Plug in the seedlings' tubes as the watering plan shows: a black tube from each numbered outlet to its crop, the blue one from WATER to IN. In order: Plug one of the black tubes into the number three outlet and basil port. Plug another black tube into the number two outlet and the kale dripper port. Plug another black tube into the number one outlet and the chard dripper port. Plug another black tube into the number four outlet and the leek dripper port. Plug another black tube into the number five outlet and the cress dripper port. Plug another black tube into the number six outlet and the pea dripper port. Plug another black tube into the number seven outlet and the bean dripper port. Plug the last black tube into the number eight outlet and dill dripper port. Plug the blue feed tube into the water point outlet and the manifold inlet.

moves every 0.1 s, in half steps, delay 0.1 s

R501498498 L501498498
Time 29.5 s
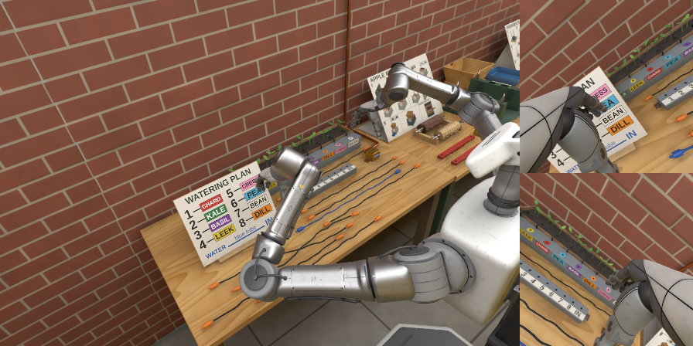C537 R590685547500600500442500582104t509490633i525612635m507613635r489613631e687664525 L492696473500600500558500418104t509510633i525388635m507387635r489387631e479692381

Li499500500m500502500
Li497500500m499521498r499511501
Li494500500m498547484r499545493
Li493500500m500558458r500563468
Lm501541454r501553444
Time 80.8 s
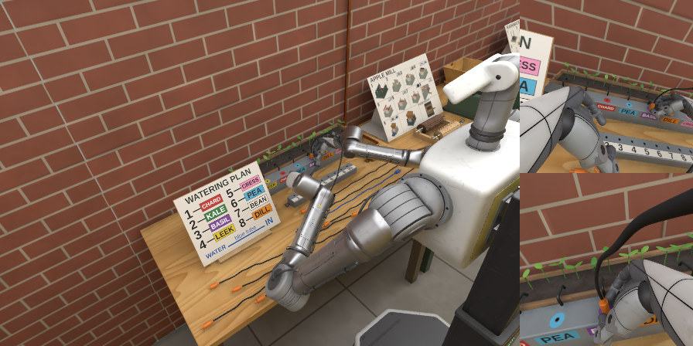C537 R538733577432572485481503598011t517531622i518571623m507547580r489544571e652710513 L524715510550568554577495436022t515476622i517423624m506453580r489457571e495710387

hold
R501498498
L501498498
hold
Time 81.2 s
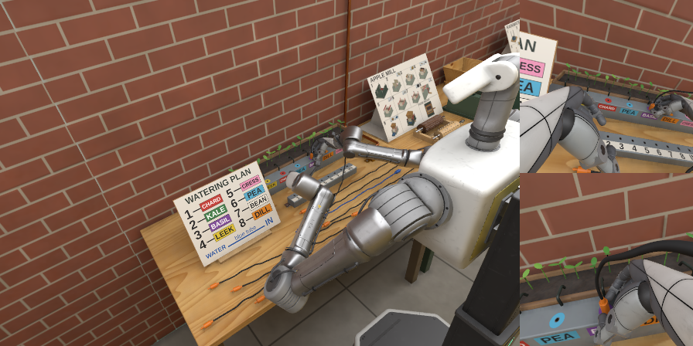C537 R538733577432572485481503598011t517531622i518571623m507547580r489544571e652710513 L523714509550568554577495436022t515476622i517423624m506453580r489457571e494709385

hold
hold
hold
hold
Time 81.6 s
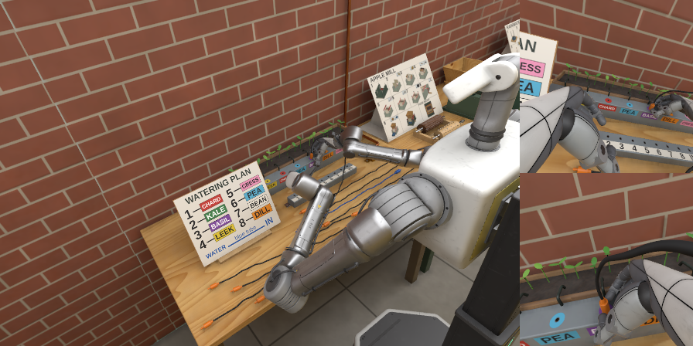C537 R538733577432572485481503598011t517531622i518571623m507547580r489544571e652710513 L523714509550568554577495436022t515476622i517423624m506453580r489457571e494709385

hold
hold
hold
hold
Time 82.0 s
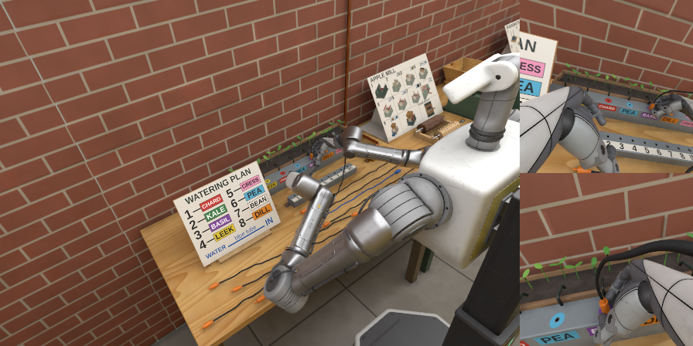C537 R538733577432572485481503598011t517531622i518571623m507547580r489544571e652710513 L523714509550568554577495436022t515476622i517423624m506453580r489457571e494709385

hold
hold
hold
hold
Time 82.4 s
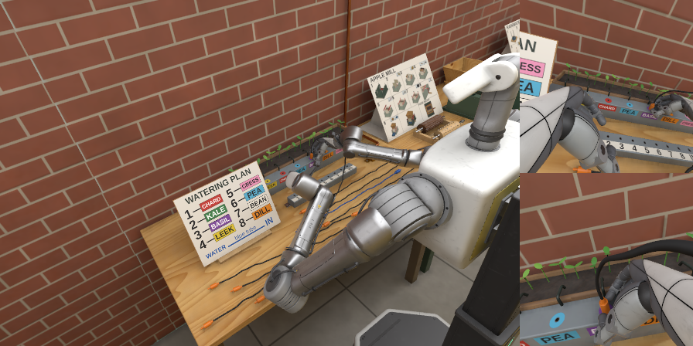C537 R538733577432572485481503598011t517531622i518571623m507547580r489544571e652710513 L523714509550568554577495436022t515476622i517423624m506453580r489457571e494709385

hold
hold
hold
hold
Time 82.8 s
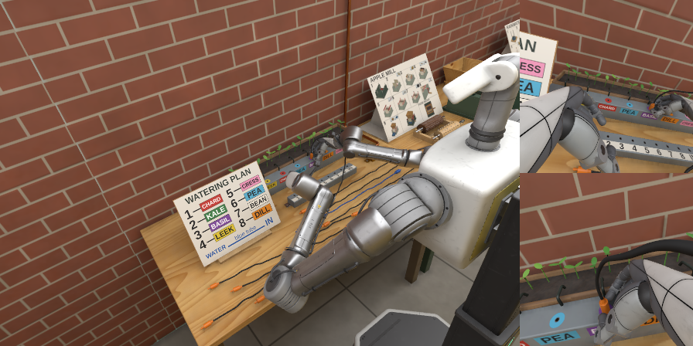C537 R538733577432572485481503598011t517531622i518571623m507547580r489544571e652710513 L523714509550568554577495436022t515476622i517423624m506453580r489457571e494709385

hold
hold
hold
hold
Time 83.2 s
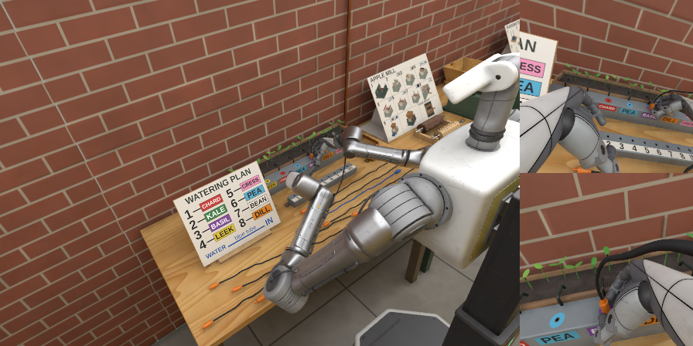C537 R538733577432572485481503598011t517531622i518571623m507547580r489544571e652710513 L523714509550568554577495436022t515476622i517423624m506453580r489457571e494709385

hold
hold
R506496499
R512492501
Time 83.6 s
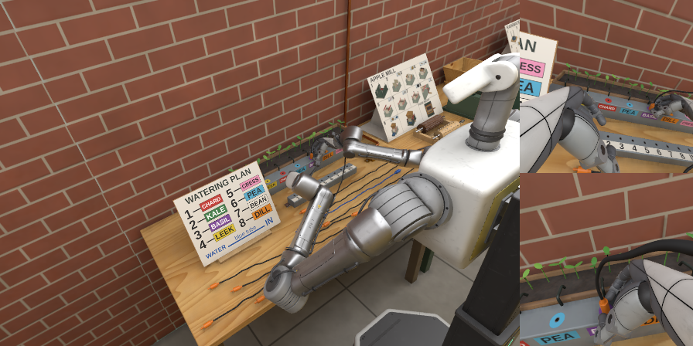C537 R538733577432572485481503598011t517531622i518571623m507547580r489544571e652710513 L523714509550568554577495436022t515476622i517423624m506453580r489457571e494709385

R520488503
R526484505
R535476506
R542472507501500498500
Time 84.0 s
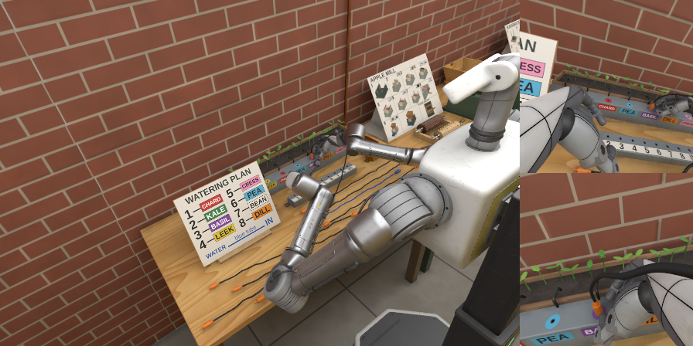C537 R543730578432572485481502598011t517531622i518571623m507547580r489544571e657709514 L523714509550568554577495436022t515476622i517423624m506453580r489457571e494709385

R542472507505498496500
R536474505511496496500
R528478503516494492500
R520484503521494488500e519486514
